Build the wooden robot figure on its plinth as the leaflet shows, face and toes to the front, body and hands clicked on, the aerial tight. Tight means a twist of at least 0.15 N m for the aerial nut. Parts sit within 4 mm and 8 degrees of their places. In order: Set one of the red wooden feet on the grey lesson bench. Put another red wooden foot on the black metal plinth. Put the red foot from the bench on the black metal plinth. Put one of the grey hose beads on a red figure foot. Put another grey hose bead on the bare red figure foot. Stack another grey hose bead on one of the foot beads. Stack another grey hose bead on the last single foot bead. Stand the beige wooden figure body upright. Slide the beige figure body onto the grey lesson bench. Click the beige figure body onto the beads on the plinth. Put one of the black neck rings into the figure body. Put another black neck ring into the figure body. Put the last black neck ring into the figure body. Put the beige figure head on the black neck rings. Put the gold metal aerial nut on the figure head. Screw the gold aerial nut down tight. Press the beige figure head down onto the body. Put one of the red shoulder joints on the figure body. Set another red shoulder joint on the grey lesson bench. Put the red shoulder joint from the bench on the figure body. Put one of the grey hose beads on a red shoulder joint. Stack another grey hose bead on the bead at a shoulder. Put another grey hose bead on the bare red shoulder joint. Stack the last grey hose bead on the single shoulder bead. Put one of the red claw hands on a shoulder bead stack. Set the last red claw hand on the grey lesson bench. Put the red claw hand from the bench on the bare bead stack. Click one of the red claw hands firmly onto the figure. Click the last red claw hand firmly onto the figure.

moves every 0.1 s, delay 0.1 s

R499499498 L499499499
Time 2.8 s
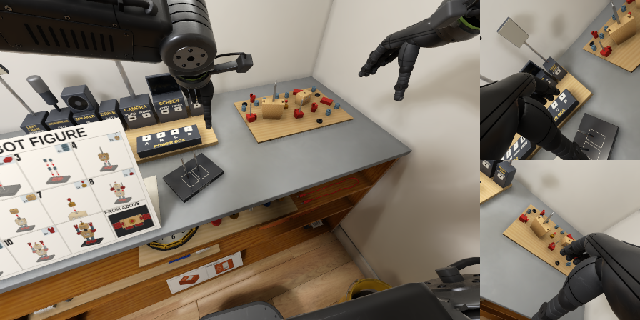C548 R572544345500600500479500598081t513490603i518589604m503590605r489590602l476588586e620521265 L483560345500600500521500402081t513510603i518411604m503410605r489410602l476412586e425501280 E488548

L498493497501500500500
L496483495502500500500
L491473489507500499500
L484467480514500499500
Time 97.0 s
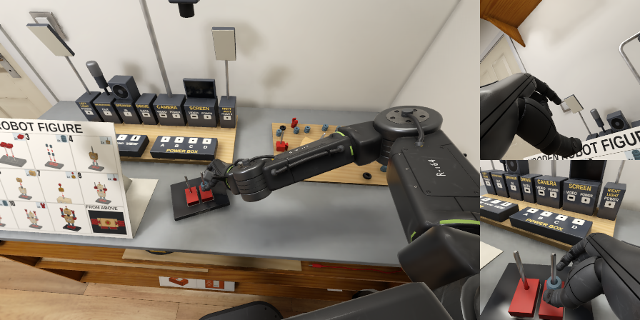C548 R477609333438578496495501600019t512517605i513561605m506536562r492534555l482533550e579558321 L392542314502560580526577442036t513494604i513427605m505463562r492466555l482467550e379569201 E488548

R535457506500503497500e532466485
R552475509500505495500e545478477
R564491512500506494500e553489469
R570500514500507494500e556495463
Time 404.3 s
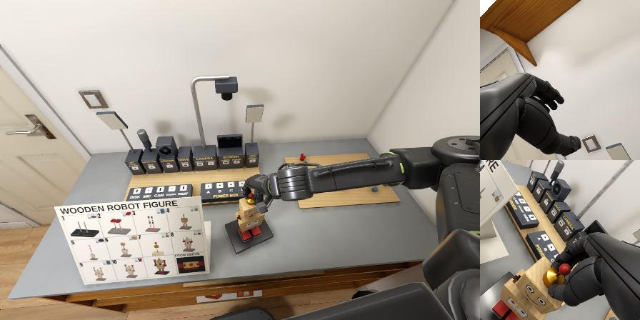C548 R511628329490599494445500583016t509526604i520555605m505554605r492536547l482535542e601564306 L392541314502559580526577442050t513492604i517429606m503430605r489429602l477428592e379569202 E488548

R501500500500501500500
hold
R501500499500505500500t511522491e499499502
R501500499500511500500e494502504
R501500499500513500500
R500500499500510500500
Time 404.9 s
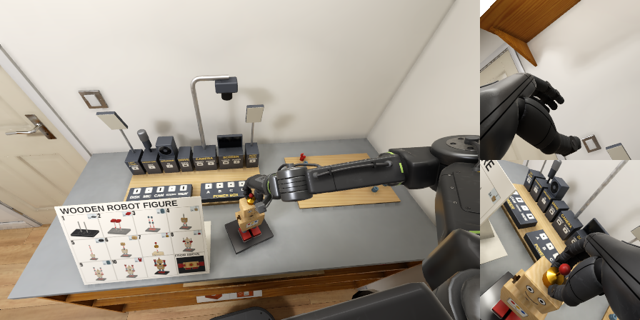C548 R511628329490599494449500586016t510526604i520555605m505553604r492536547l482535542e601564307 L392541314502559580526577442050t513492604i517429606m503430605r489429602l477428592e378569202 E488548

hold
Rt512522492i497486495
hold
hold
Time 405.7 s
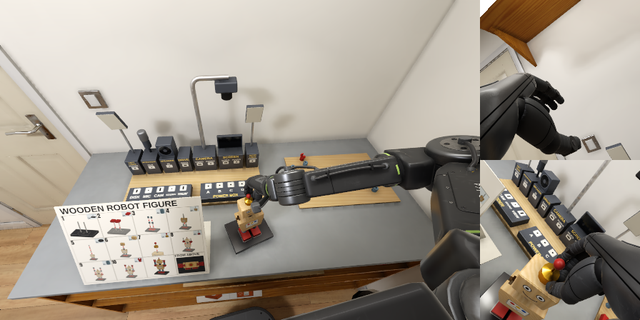C548 R511628329489599495456500590013t513527604i519557606m505548603r492536547l482535542e599565307 L392541314502559580526577442050t513492604i517429606m503430605r489429602l477428592e378569202 E488548

Rt499497500i501502500
Rt500497500i500503500m500505501
Rt501494500i500504500m500506501r500499503l500499503
Rt502494500i500502500l500499502
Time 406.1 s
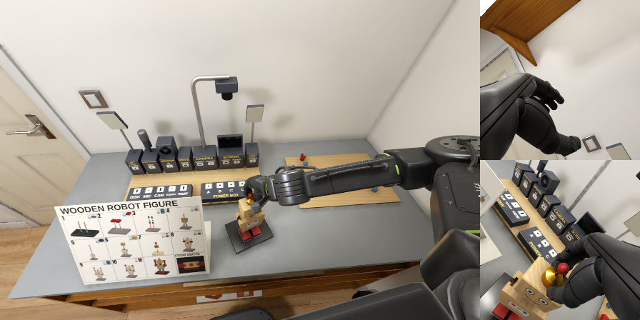C548 R511628329489599495456500590022t510522604i520559606m505556604r492536547l482535542e600565308 L392541314502559580526577442050t513492604i517429606m503430605r489429602l477428592e379569202 E488548

Rt503495501m500504501r500498506l501498505
Rt502499501m500503501r500499503l500500503
Rt501501500m501503500l500500503
Rm501503501r500500502l500500501
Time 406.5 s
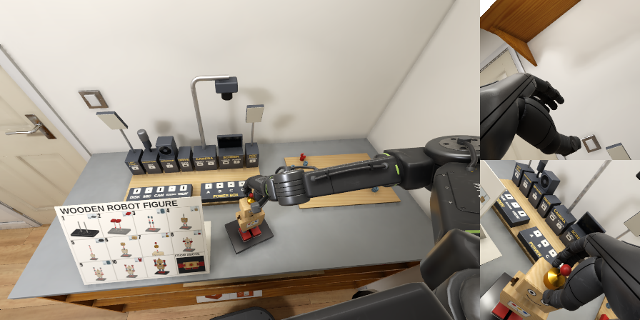C548 R511628329489599495456500590031t512516605i520561606m505559605r492534552l482534547e600565308 L392541314502559580526577442050t513492604i517429606m503430605r489429602l477428592e379569202 E488548

Rr500500503l500500501
Rm500502501r500500502l500500501
Rr500500502l500500501
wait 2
R501502499l501499501
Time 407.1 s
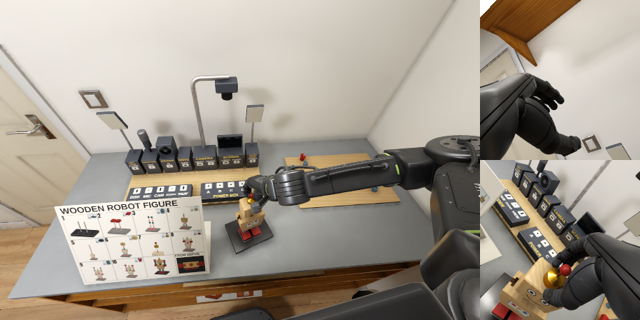C548 R511628329489599495456500590030t513518604i520561606m506561605r492534555l482534549e600565308 L392541314502559580526577442050t513492604i517429606m503430605r489429602l477428592e379569202 E488548

R502503499
R502505499
R502506499
R501506499
hold
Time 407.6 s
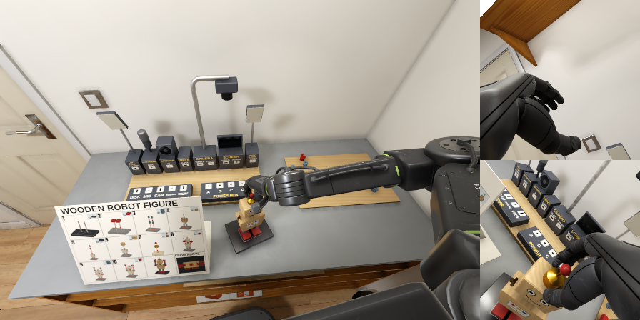C548 R511629330489599495456499590030t513518604i520561606m506561604r492534556l482533550e600565308 L392541314502559580526577442050t513492604i517429606m503430605r489429602l477428592e379569202 E488548

Rm499502502
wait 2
Rm500502503
R502505499m500503503
R502506499
hold
Rt500502500m500504503
Rm500504504
hold
Rm500505504
hold
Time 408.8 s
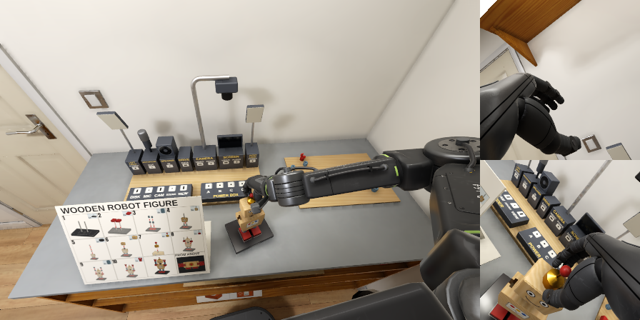C548 R511629330489599496456498590030t513517605i520561606m505559605r492534556l482533550e600565308 L392541315502559580526577442050t513492604i517429606m503430605r489429602l477428592e379569202 E488548

Rm500506504
hold
R502506498m500507504
R502500499t500503500
R502491499
R502476499t499500500m500507503
R503464500499501500500t500498500m500504501
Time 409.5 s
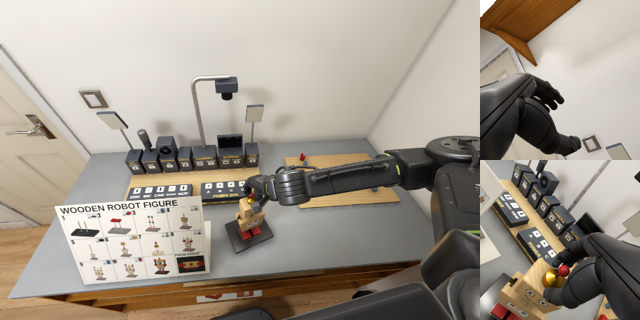C548 R511627330489599495457499590030t513520605i520561606m505564608r492534556l482533550e600565308 L392541315502559580526577442050t513492604i517429606m503430605r489429602l477428592e379569202 E488548

R512465502499505501500m500497498
R523476505499510502500m500495497
R531494508499516504500e521494481
R535508510499520505500
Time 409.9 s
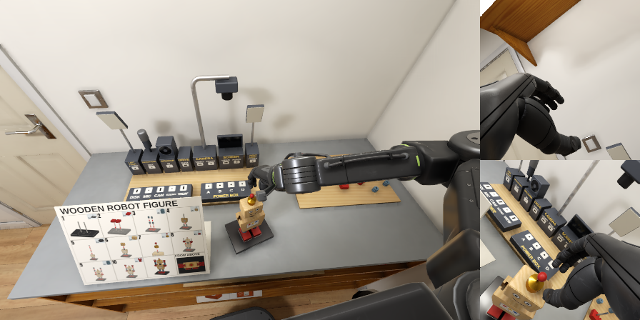C548 R516617331487599495463500593031t513518605i520561606m505562606r492534556l482533550e604560305 L392541314502559580526577442050t513492604i517429606m503430605r489429602l477428592e379569202 E488548

R536518510499522505500
R536521510499523505500
R535522510499523505500
R535521509499523505500
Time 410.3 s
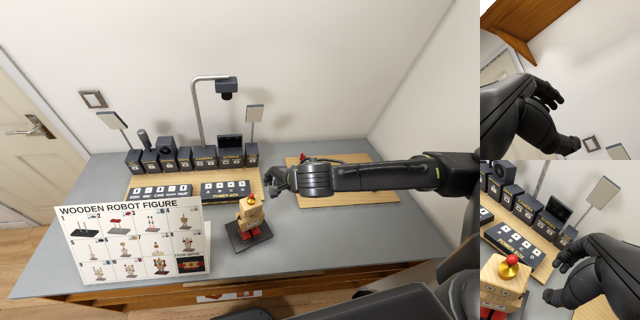C548 R527623334480598498487500599031t513518605i520561606m505562606r492534556l482533550e610561298 L392541314502559580526577442050t513492604i517429606m503430605r489429602l477428592e378569202 E488548

R535521509500523505500
R535521509501522505500
R534522509501522505500
R534523509501523506500
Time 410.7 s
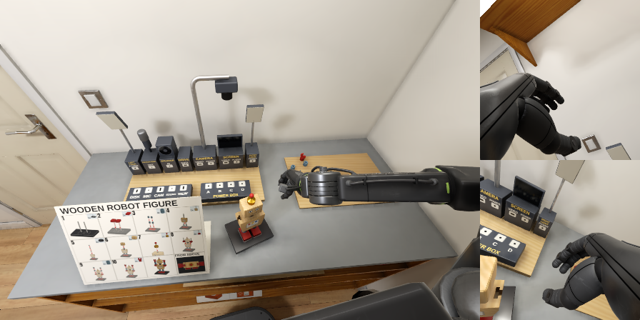C548 R538630338475597503513500599031t513518605i520561606m505562606r492534556l482533550e614563292 L392541314502559580526577442050t513492604i517429606m503430605r489429602l477428592e378569202 E488548

R532524508502523505500
R530526508502523505500e501507496
R527529507503523505500e497509501
R524532506503523505500
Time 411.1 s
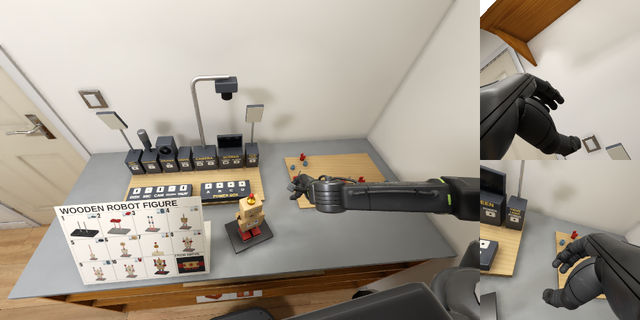C548 R548638341470595512538500593031t513518605i520561606m505562606r492534556l482533550e616565289 L392541314502559580526577442050t513492604i517429606m503430605r489429602l477428592e378569202 E488548

R519535504503522504500
R514535502503520504500
R509534500502515503500
R505530499501509502500
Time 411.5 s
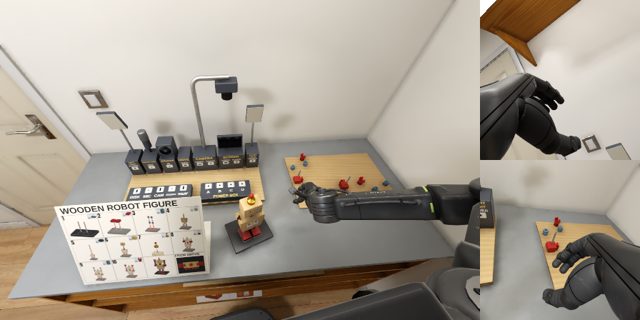C548 R554649343470593522559500581031t513518605i520561606m505562606r492534556l482533550e614570290 L392541314502559580526577442050t513492604i517429606m503430605r489429602l477428592e378569202 E488548

R503520499
R502510499500502500500
hold
hold
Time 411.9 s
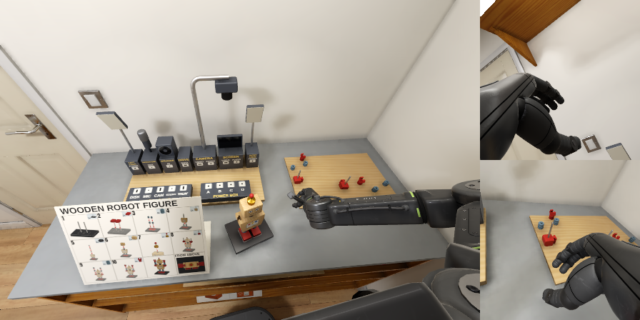C548 R555656343470592525564500577031t513518605i520561606m505562606r492534556l482533550e612574291 L392541314502559580526577442050t513492604i517429606m503430605r489429602l477428592e378569202 E488548

hold
R500500499
R500504499e499504502 L501505499e500503499
R500513499e499512502 L501513499e500512499
R501522499e499521502 L501522498e500521499
R501529500e499528501 L500529498e501527499
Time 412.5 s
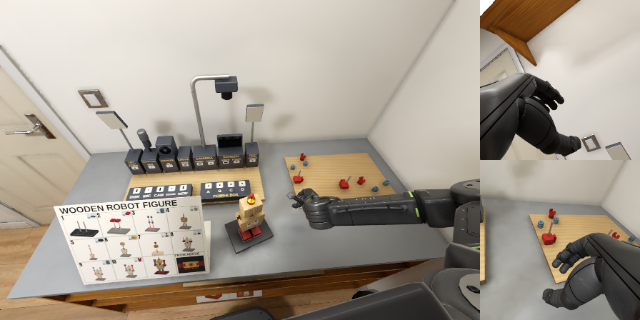C548 R555656343470592525564500577031t513518605i520561606m505562606r492534556l482533550e611574292 L392542314502559580526577442050t513492604i517429606m503430605r489429602l477428592e378569201 E488548

R501531500e499530501 L500531499e501529499
R500529499e499529500 L500529499e500528500
R500522499e501525500 L501522499e499525502
hold
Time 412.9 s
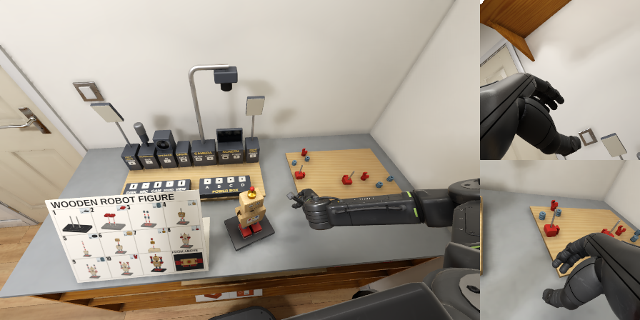C548 R555657343470592525564500577031t513518605i520561606m505562606r492534556l482533550e611575292 L392543314502559580526577442050t513492604i517429606m503430605r489429602l477428592e379569201 E488548

hold
hold
hold
R512500497501504500500t500497500i500503500m500502500
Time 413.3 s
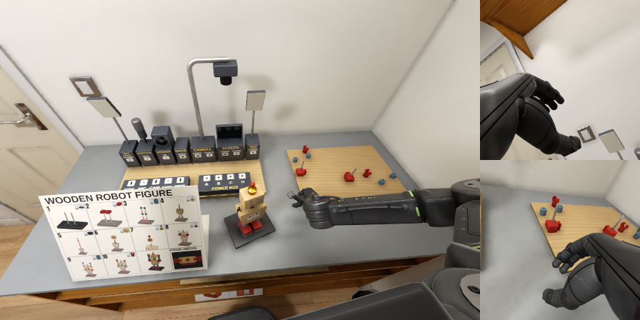C548 R555656343470592525564500577031t513518605i520561606m505562606r492534556l482533550e611574292 L392541314502559580526577442050t513492604i517429606m503430605r489429602l477428592e378569202 E488548

R526500495500508500500t500496500i500504500m500504500
R545500493500514500500
R557500492500518500500
R566499494500521500500
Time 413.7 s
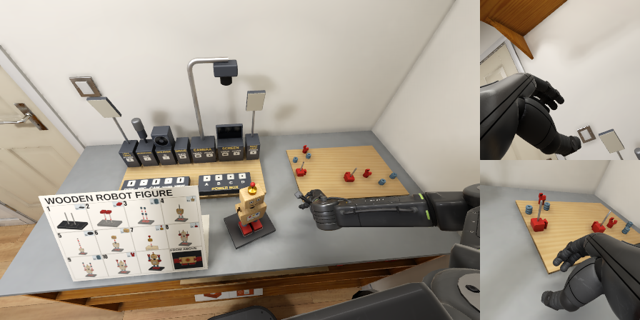C548 R564656342473592528571500570038t513514604i520565606m505565606r492534556l482533550e614573289 L392541314502559580526577442050t513492604i517429606m503430605r489429602l477428592e379569201 E488548

R570499497500522500500
R571499504500522500500
R570499511500523499500
R567499521500523499500
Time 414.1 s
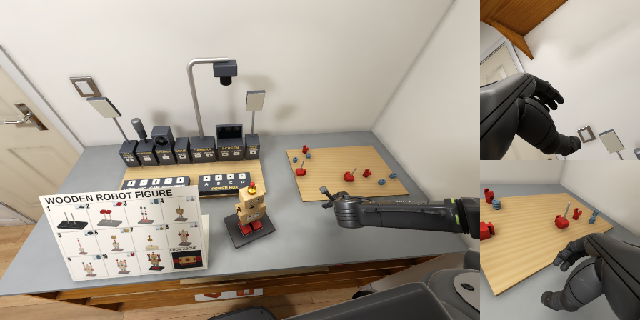C548 R587656342480592533586500551038t513514604i520565606m505565606r492534556l482533550e619568282 L392541315502559580526577442050t513492604i517429606m503430605r489429602l477428592e378569202 E488548

R563498530501523499500e498496506
R556498540501523500500
R549498549501523500500
R544498554500522499500
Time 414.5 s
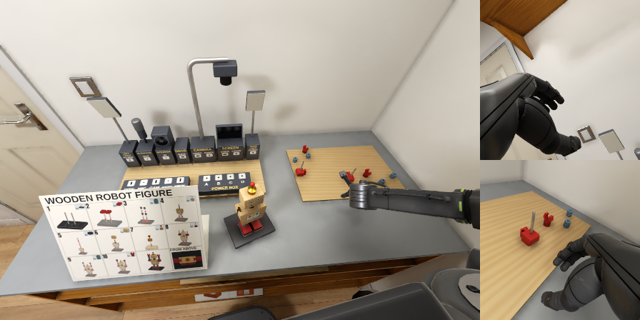C548 R608656353489592538596500526038t513514604i520565606m505565606r492534556l482533550e620566282 L392541315502559580526577442050t513492604i517429606m503430605r489429602l477428592e378569202 E488548

R539498554500521499500
R531498546500518499500
R523497535500514500500
R513498521500509499500
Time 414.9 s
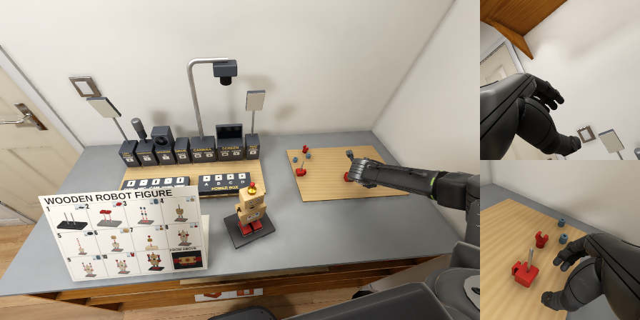C548 R621656369498592539600500504038t513514604i520565606m505565606r492534556l482533550e613570291 L392541314502559580526577442050t513492604i517429606m503430605r489429602l477428592e378569201 E488548

hold
R501499503501501499500
hold
hold
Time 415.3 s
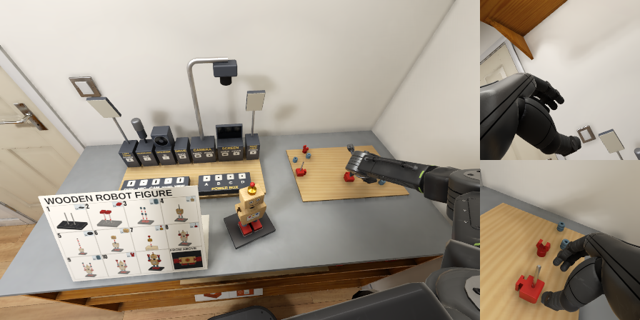C548 R623655373501592539600500498038t513514604i520565606m505565606r492534556l482533550e609573295 L392541314502559580526577442050t513492604i517429606m503430605r489429602l477428592e378569201 E488548

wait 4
R499499499
hold
hold
R500507504
R500515508
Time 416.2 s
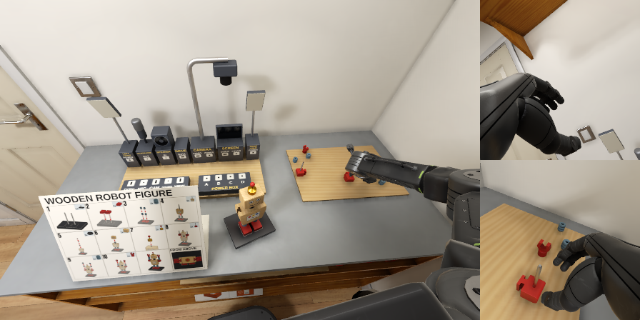C548 R623655373501592539600500498038t513514604i520565606m505565606r492534556l482533550e609573295 L392541314502559580526577442050t513492604i517429606m503430605r489429602l477428592e378569201 E488548

R500523512
R500526513
R500524510
R500521506
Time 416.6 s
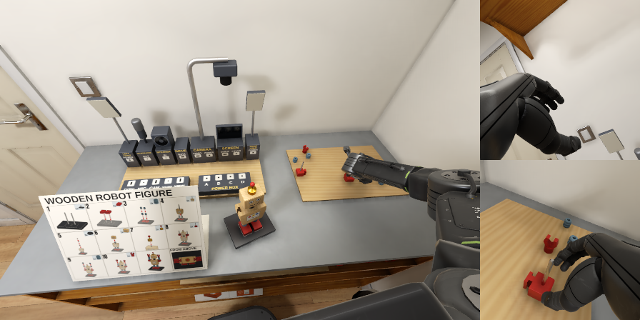C548 R623662377501592539600500499038t513514604i520565606m505565606r492534556l482533550e604578299 L392541314502559580526577442050t513492604i517429606m503430605r489429602l477428592e378569201 E488548

R500518502
R500516500
R500511499
hold
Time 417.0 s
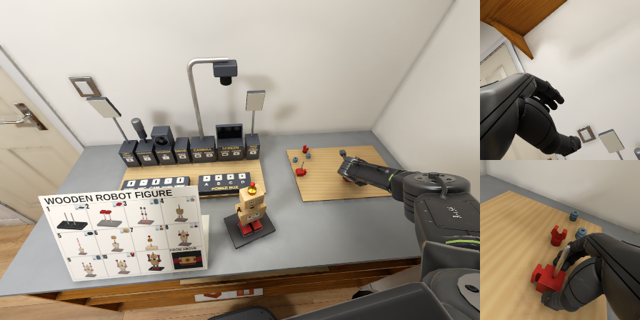C548 R623669379501592539600500499038t513514604i520565606m505565606r492534556l482533550e598583301 L392541314502559580526577442050t513492604i517429606m503430605r489429602l477428592e378569201 E488548

hold
hold
hold
Rt500506500i500493500m500494500
hold
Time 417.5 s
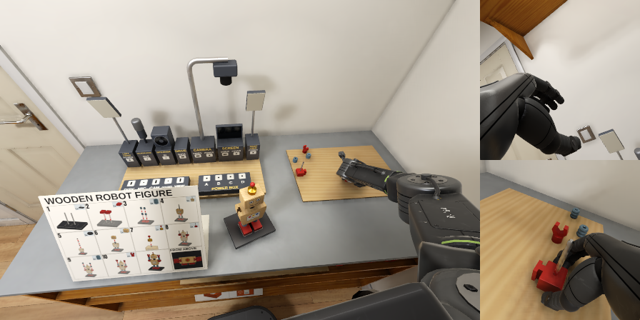C548 R623670379501592539600500498038t513514604i520565606m505565606r492534556l482533550e596585302 L392541314502559580526577442050t513492604i517429606m503430605r489429602l477428592e378569201 E488548

Rt500506500i500493500m500494500
Rt500505500i500493500m500494500
Rt500499500i500498500m500494500
Rt500505499i499496499m500497499
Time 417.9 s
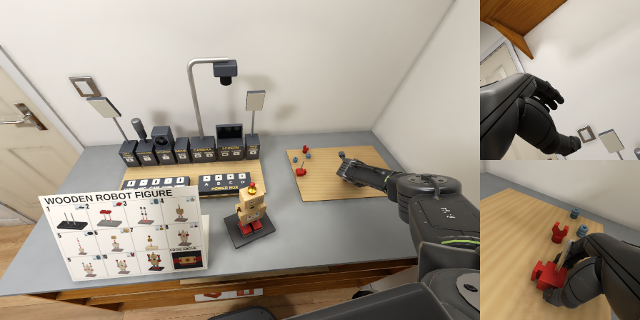C548 R623670379501592539600500498027t513518605i521558606m505558606r492534556l482533550e596585302 L392541314502559580526577442050t513492604i517429606m503430605r489429602l477428592e378569201 E488548

Rt501516496i498492497m500495497r500500498l500500498
Rt502525492i498489496m500492496
R500495499t503526492i499488496m499490496r500500497e502494502
R499486498i499487496m499489496l501500498
